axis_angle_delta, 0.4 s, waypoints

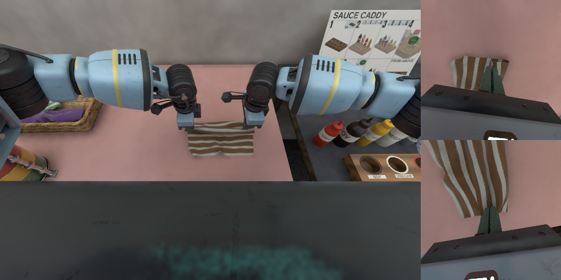R 494 -128 863, 7 1 -100, 100 3 7, 2. L 492 76 858, 7 1 -100, 100 3 7, 2. Base. Head 0 60. Camera 151 0 1353, 50 0 -87, 0 -100 0

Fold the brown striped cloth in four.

right position: -2.4 -0.2 -1.2; rotation: 0.01 -1.00 -0.01 1.7; gripper: 0.3
left position: -2.4 -0.2 -1.2; rotation: 0.01 -1.00 0.01 1.4; gripper: 0.3
base: 0.0 0.0 0.0
